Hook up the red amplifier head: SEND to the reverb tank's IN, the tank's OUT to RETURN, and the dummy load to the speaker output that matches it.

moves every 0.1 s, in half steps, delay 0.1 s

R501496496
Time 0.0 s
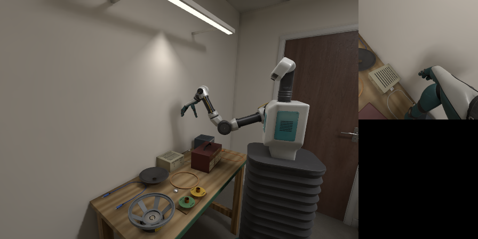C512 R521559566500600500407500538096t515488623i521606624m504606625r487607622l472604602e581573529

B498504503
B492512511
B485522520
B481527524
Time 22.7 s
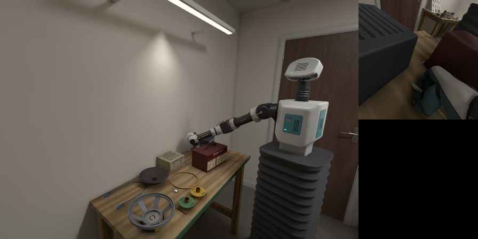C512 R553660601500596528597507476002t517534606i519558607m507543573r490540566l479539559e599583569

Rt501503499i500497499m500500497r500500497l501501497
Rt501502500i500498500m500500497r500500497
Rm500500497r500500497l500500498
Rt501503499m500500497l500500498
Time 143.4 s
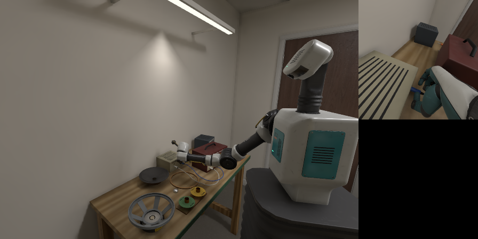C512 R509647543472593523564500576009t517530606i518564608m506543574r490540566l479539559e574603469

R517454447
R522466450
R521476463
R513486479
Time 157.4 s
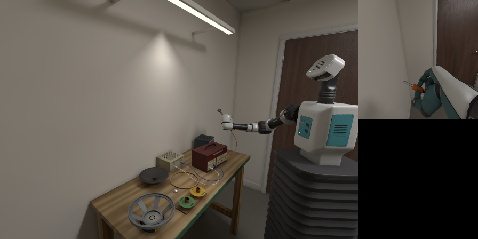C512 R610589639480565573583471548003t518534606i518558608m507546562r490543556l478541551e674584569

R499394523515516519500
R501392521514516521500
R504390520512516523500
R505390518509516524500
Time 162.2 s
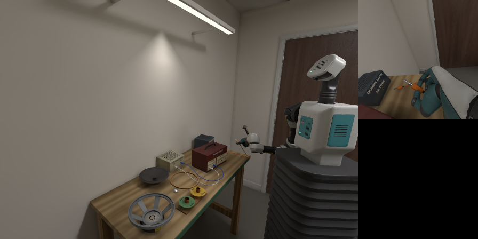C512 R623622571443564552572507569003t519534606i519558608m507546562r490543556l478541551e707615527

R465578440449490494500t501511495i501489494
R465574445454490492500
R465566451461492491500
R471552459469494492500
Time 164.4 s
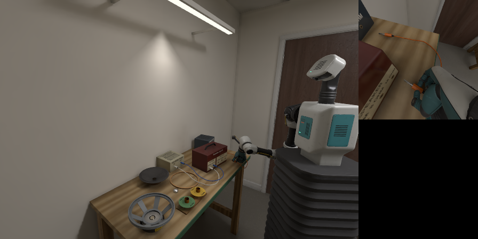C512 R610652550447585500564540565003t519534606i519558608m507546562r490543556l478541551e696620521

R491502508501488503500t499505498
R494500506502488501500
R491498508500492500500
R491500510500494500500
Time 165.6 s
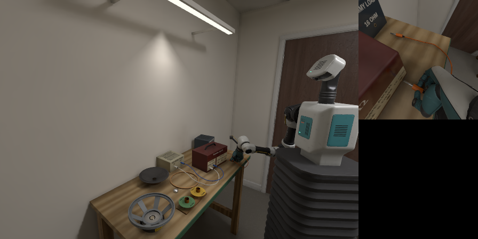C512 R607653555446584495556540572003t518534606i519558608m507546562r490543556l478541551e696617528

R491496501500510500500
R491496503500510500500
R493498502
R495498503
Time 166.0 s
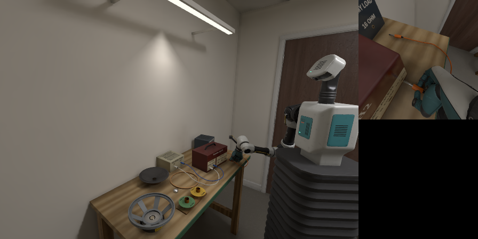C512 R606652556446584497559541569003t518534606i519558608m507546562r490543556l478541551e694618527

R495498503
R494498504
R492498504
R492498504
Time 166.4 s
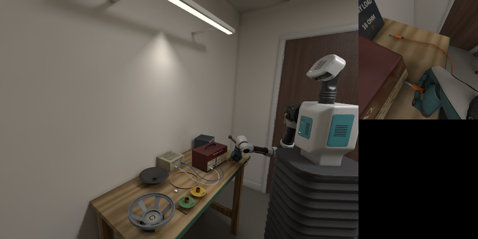C512 R605652557446584498560541569003t518534606i519558608m507546562r490543556l478541551e693618528

R492496504
hold
hold
hold
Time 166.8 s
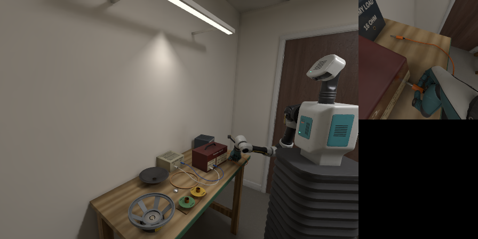C512 R604652558446584498560540569003t518534606i518558608m507546562r490543556l478541551e692617529

R496498501t502508496i502491494m500499501r500500501
R492498504t501511495i502488493
R492498506t501511495
R492496506r500500499
R489496507t502513494i503487493
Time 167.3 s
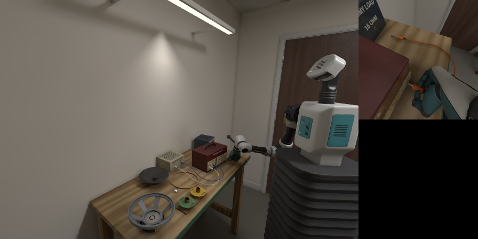C512 R603653559446584498560540569002t518534606i518557608m507545563r490543557l478541551e691617530

R489496507t502515492i503485491
R489496507t503518490i504483489
R488496505t503520489i504481487
R486494504t504521487i505479485
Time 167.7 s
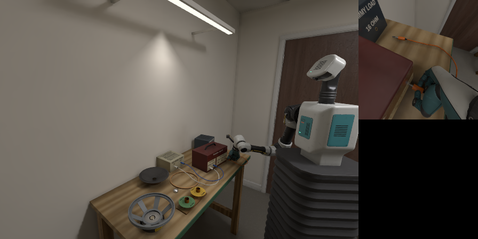C512 R602652560446584498560540569001t517535606i518557608m507545563r490543556l478541551e690617531

R484494505t504523486i505477483
R481494506
R479492508
R480492508
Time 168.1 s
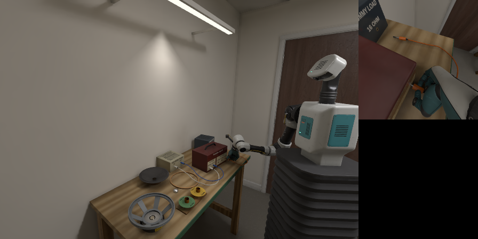C512 R600652561446584498560540569001t517535605i518557608m507545563r490543556l478541551e688617532

R481492506
R481492506
R480492508
R478492510
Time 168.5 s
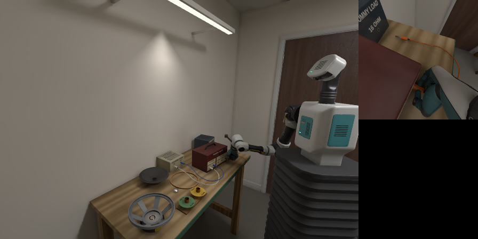C512 R599652562447584498561540568000t517536605i518558608m507545563r490543556l478541551e687617532

R477492513
hold
R477492512
hold
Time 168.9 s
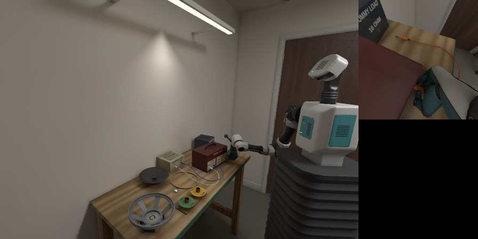C512 R599652562447585498561540568000t516536605i518558608m507545563r490543556l478541551e686616533

hold
R486492506
R493494502501496503500
R499496497
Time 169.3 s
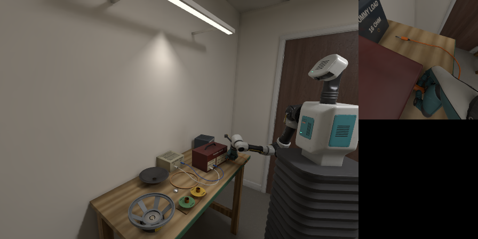C512 R599652562446584498561540568000t516536605i518558608m507545563r490543556l478541551e686617533

R504498495t504517490i504481488
R504498495t500506497i501493497
Rt499499500i500501500
R501498498t499497501i500503500
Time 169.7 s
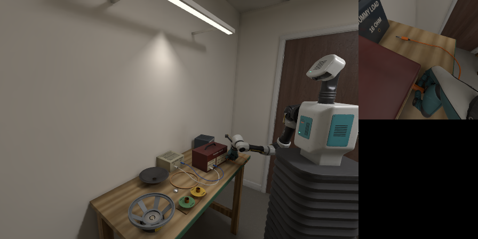C512 R599652562445584498560541569002t517535606i518558608m507545563r490543556l478541551e688616533

Rt499495501i500504500
Rt499493501i499507499m500499505r500500503l500499502
Rt500493500m500498507r500499504l501498505
Rt501499500i499503500m500499507r500498507l501498505
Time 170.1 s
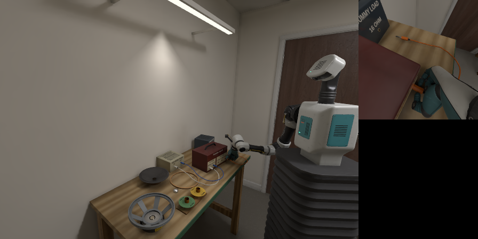C512 R600652562446584497559541569011t516528607i518565608m507544566r490542558l478541552e688616533

Rm500500506r500499504l500500502
Rt501502500r500501503l500499502
Rr500500502l501499502
Rm500500501r500500502l501499502
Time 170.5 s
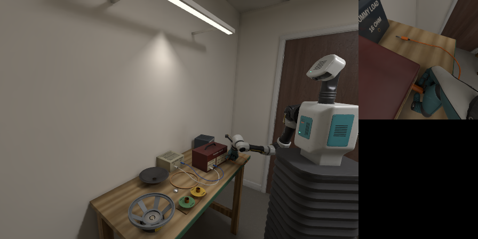C512 R600653562446584497559541569012t517528607i517566608m507543573r490542563l478539557e689616533

R501492496l500500502
R502482492r500499501
R509470486r500499501
R518460478
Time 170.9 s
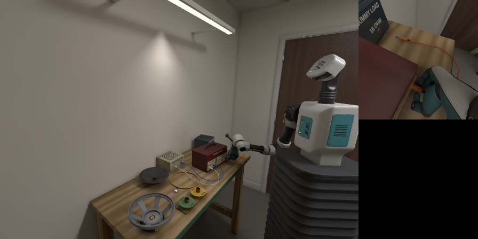C512 R600651561446584497559541569012t517528607i517566608m507543574r490541565l478538559e689616533

R529456467
R539454456
R536464461
R518480476
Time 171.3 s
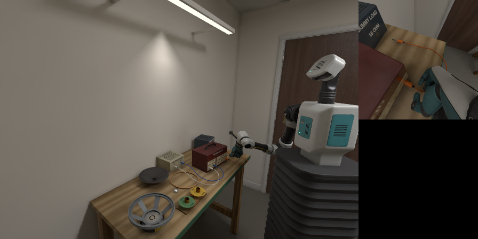C512 R607642555446584497559541569012t517528607i517566608m507543574r490540566l478539559e692616532

hold
hold
hold
R498498499
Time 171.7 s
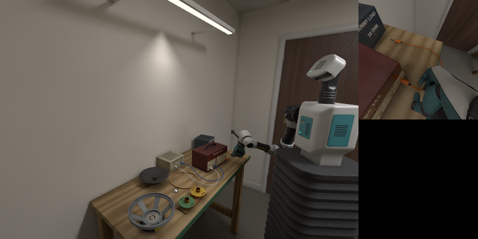C512 R608641553446584497559541569012t517528607i517566608m507543574r490540566l478539559e694617530

hold
R508494515509500499500t500498500i500501500
R522488549520500496500
R532482578532498493500
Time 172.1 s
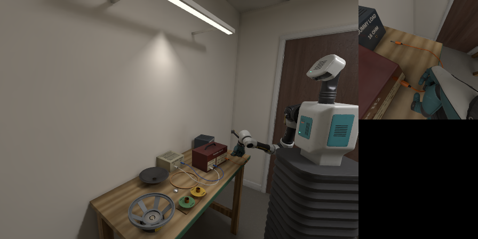C512 R609640556446584500560538571013t517527607i517567608m507543574r490540566l478539559e694616531

R533478586536494493500
R526478582534490492500
R518480581532486491500
R503490581527482488500
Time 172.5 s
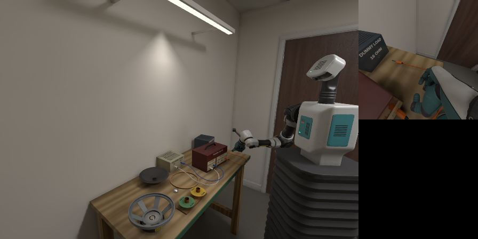C512 R616637574450585517557517580014t517526607i517567608m507543574r490540566l478539559e703605547

R489506587521480486500
R475512591513478485500
R465510596506480487500
R461502595504482489500
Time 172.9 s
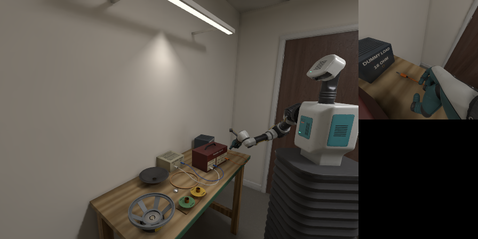C512 R614638592456587522545501589014t517526607i517567608m507543574r490540566l478539559e703589563

R464494593504484489500
R475500584502482488500
R490514568497480489500
R505530544495482490500
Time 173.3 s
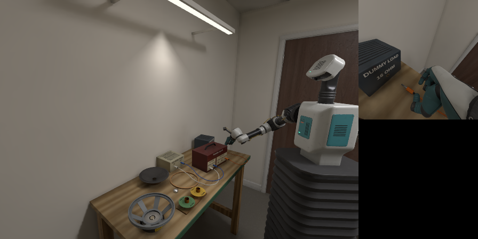C512 R608639611460590517534497594014t517526607i517567608m507543574r490540566l478539559e697577572

R514534521494486492500
R513528504495492496500
R509512499
R503502497498500499500
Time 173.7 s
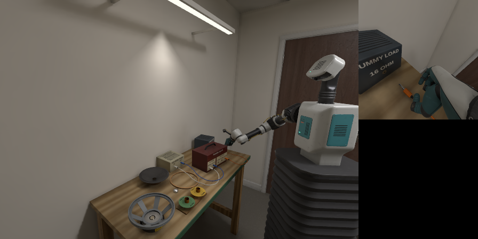C512 R610646615463592510526500597014t517526607i517567608m507543574r490540566l478539559e697575573

hold
R499496497
R498500499
R491518501
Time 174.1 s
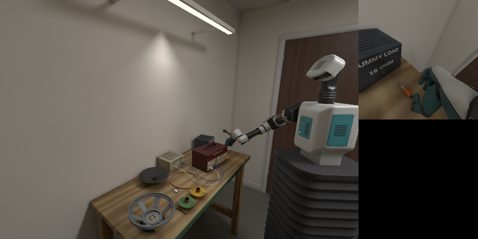C512 R610646615464593509526500597014t517526607i517567608m507543574r490540566l478539559e697574573

R482540503501498498500
R477548501
R479540500502496501500
R485530499502498501500
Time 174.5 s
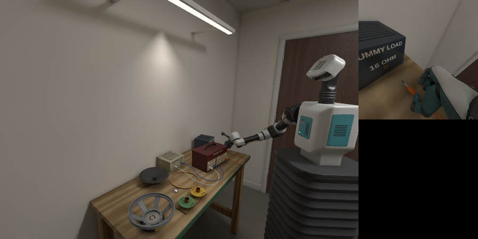C512 R607654616464593509525500597014t517526607i517567608m507543574r490540566l478539559e695590564

R489524501
R492520499
R492514499
R496506499
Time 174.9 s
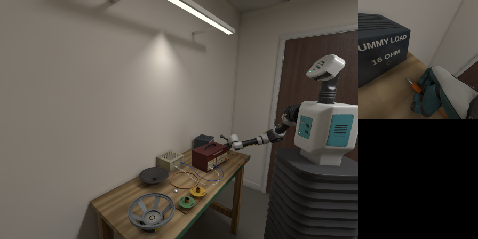C512 R605659616464593509524500597014t517526607i517567608m507543574r490540566l478539559e691598559

hold
hold
Rt500505500i500495500
hold
Ri500495500
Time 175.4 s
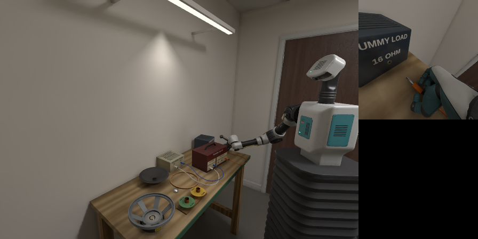C512 R604660616464593509524500597012t517527606i517566608m507543574r490540566l478539559e690599558

Ri501495500
Ri501495500
Rt500502500i501495500
Rt500500499i500499499
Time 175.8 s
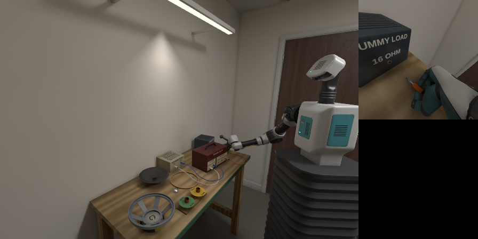C512 R604660617464593509524499597005t518531606i518560608m507543574r490540566l478539559e690599558

Rt500503499i500497498m500500498r500500498l501501498
Rt501505498i501495497m500500497r500500497
Rm500500497r500500497l501501497
Rt500506498i501493497m500500497r500500497
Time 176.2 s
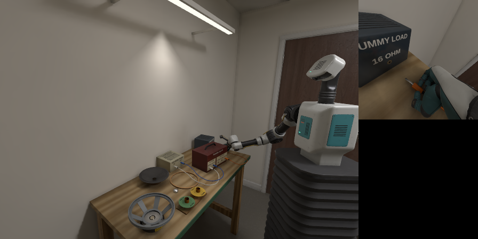C512 R604660617464593509524499597003t518533605i518559607m507543572r490540564l479539558e690599558

Rm500500497r500500497l500500498
Rm500500497r500500497l500500498
Rm500500497r500500497l500501498
hold
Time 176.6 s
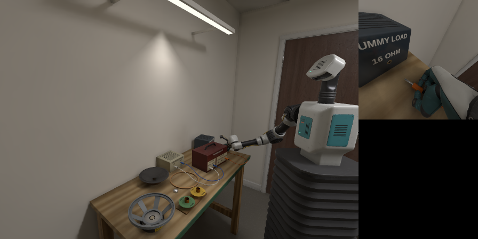C512 R604660617464593509524499597002t518534605i518558607m507543568r490540560l479540555e690599558

Rm500500497r500501497l500501498
hold
hold
Rt501505498m500501498r500501499l500501499
hold
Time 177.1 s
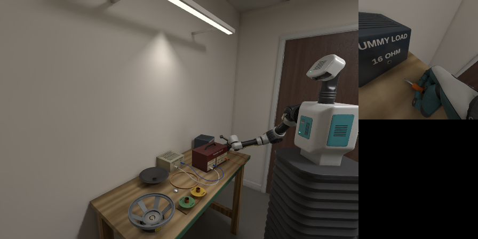C512 R604660617464593509524499597002t518534606i518558607m507544563r490542556l478542552e690599558

hold
R500496500496504501500t501508496i502490495m500501500r499501500
R500492500492506504500t501510495i502489494
R497488501490510505500i502488494
R496484501487512506500t501507497i502492496r500501499
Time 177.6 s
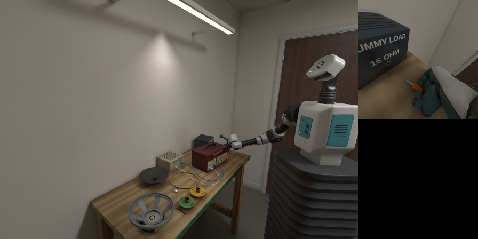C512 R604659617463592507527503596002t518534605i518558607m507545563r490542556l478542551e690598559

R494478500483514507500t501503499i501494498m500500499l500500499
R492474499481516506500
R492472499479518508500
R488472498478518510500
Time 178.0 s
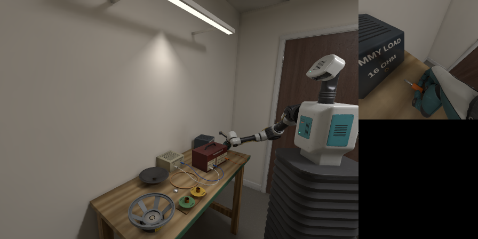C512 R603656617459591501536516592003t518534606i518558608m507545562r490543556l478542551e689594562

R489476501479518508500
R490480499480516508500
R490486497483514507500
R493488496486512506500
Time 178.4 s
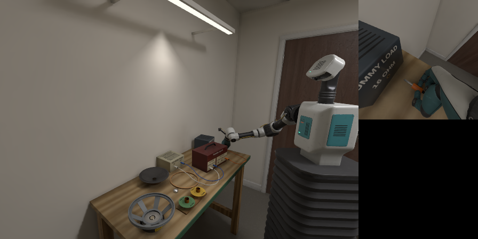C512 R601652617452587493545531584003t518534606i518558608m507545562r490543556l478542550e687588567

R496492494488510505500
R497492495491508503500
R497496495493504502500
R499496497
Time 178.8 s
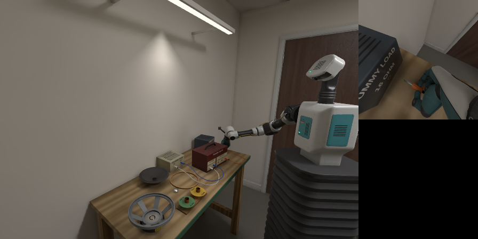C512 R599651616449585489550540577003t518534606i518558608m507545562r490543556l478542550e686586568

hold
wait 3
R501496496
hold
hold
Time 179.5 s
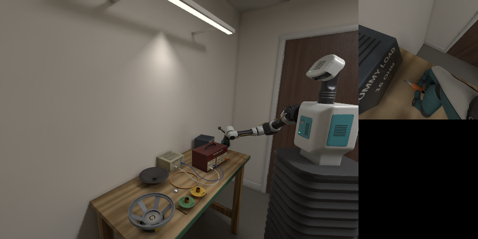C512 R599651616449585489549540577003t518534606i518558608m507545562r490543556l478542550e686586569

hold
R496498501501494503500
R491500503503490505500
R488502505503488505500
R488500505503488505500
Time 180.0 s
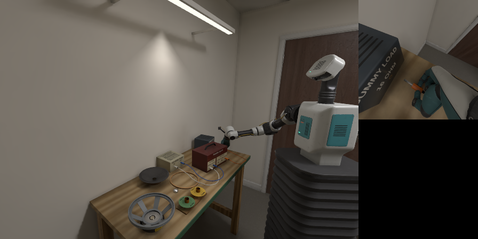C512 R599651616448584487546540579003t518534606i518558608m507545562r490543556l478542550e686586568

R489500503503488503500
R491500503503488503500
R488498505501490503500
R486498506501494503500
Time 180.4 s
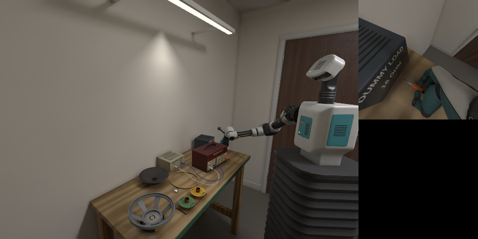C512 R596652617447583484538540583003t518534606i518558608m507545562r490543556l478542550e685587568

R483498507
R486500506
R491496503
hold
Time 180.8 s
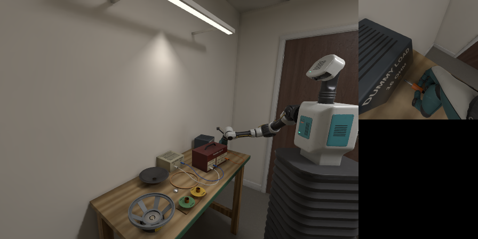C512 R593652619446583483535540584003t518534606i518558608m507545562r490543556l478542550e681590566

hold
Ri501493496
hold
R498496499
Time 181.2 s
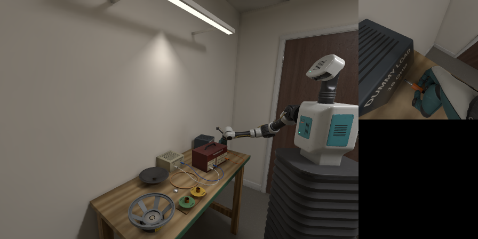C512 R593652620446583483535540584003t518534606i518558608m507545562r490543556l478542550e681590566

R493496502
R491496503
R493496502
R495496503
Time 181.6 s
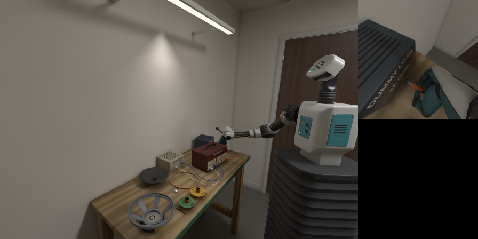C512 R591652620446583483535540584003t518534606i518558608m507545562r490543556l478542550e679591565

R496496501
R496496501
R496498501
R493496502
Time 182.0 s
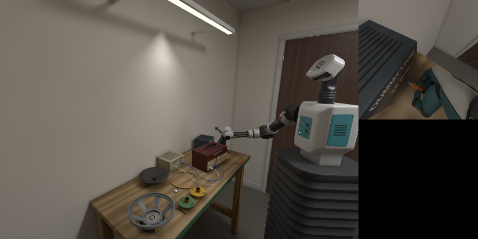C512 R590652621446583483535540584003t518534606i518558608m507545562r490543556l478542550e677592564

R491496501
R493496502
hold
hold
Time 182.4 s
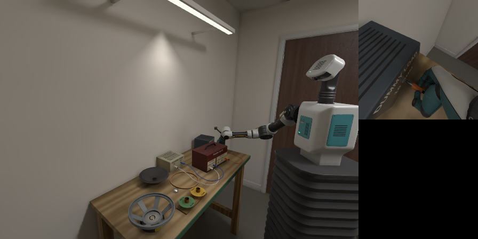C512 R589652622446583483535540584003t518534606i518558608m507545562r490543556l478542550e674593563

hold
R497496501t500507497i502490494m500500501r500500501l501500501
R495496503t501510496i503488493
R492496504
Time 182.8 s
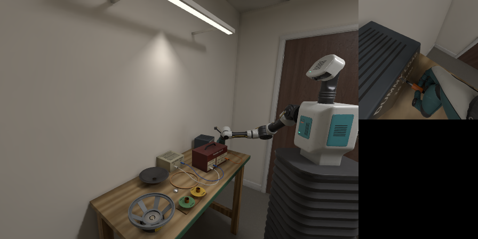C512 R588652622446583483536540584003t517534606i519558608m507545563r490543556l478542551e674593563

R491496503t501512495i501486492
R486490504t501514493i498483488r500500499
R484490503t502517492i499482487
R484492503t504519490i502480485
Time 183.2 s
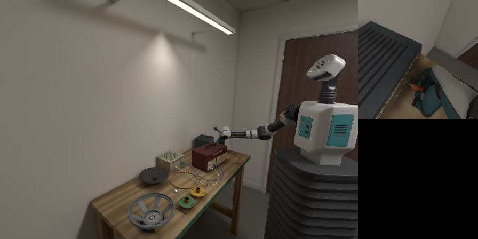C512 R588653623447583483536540584002t516534606i520557608m507545563r490543556l478542551e671593562

R484492503t504521488i504479484
R485492501t505523486i505477482
R483492501
R481490500t505522487
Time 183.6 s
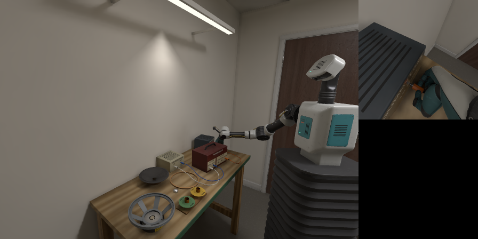C512 R586652624447583483536540584001t516535605i518557608m507545563r490543556l478542551e668594561

R480488502
R480490502
R479490501
R479488501
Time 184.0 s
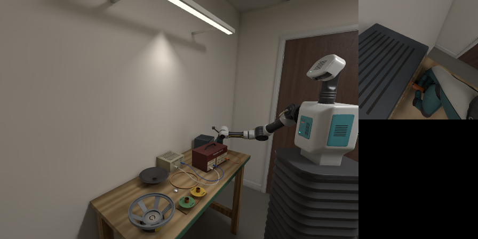C512 R584652625447583483536540584001t517535605i518558608m507545563r490543556l478542551e665594560

R478488503
R478488503
R475488505
hold
